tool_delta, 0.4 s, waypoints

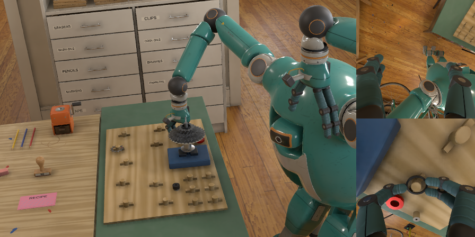R -63 1072 1827, 0 100 -1, -72 1 69, 34, tips 0 -25 129, 12 25 130, -12 25 130. L 269 622 1127, 0 100 0, -42 0 91, 126, tips 0 75 145, 12 -74 147, -12 -74 147. Base. Camera 1092, -3 47 88, 100 7 0

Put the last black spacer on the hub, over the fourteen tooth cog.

R500500498500500500485t500505498i500495499m500495499 L500500500 B500500500
